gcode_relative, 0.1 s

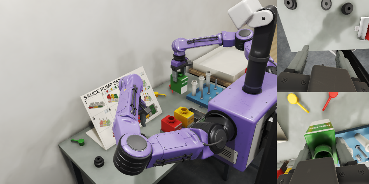R 579 -251 152, 0 0 -100, -7 -100 0, 58. L 388 291 219, 0 0 -100, -26 -97 0, 68. Base. Camera -245 817 925, 63 -56 -54, -69 -72 -7

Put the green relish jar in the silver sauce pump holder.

T1 G91 G1 X-20.9 Y13.1 Z0.4 A-0.1 B0.1 C0.3 S53.8
